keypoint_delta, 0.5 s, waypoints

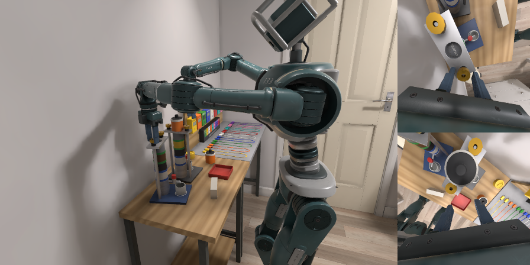R -51 266 1101, 0 100 1, -39 -1 92, 50. L -206 309 880, 1 100 0, 68 -1 -73, 39. Base. Camera 608, -2 31 95, 100 5 0

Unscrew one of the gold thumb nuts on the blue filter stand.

R500500500 L500499500496501533504501470 B500500500
